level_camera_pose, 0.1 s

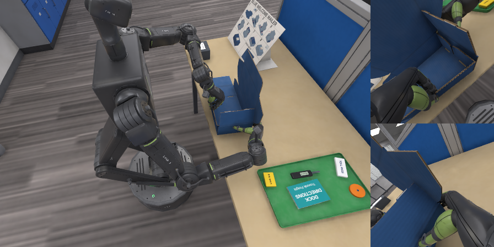R 231 809 569, -48 39 79, 87 12 47, 93, tips 15 -8 124, 21 100 126, 4 101 125, -13 101 121, -28 100 105. L 91 816 685, -20 98 -3, -98 -20 -1, 0, tips 15 -36 124, 21 -48 125, 5 -48 125, -12 -46 120, -27 -48 109. Base. Camera 1664, -6 81 58, 100 7 0
R558702392452539579587512547093t500500500i500500500m500500500r500500500l500500500 L523704421480598497402480499000t500500500i500500500m500500500r500500500l500500500 B500500500

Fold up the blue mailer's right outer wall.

R559701392445533577583526549092t502501501i500499500r501500500 L522706421479598497402479499000t505460478i497524486m500504498r501503499l499500500
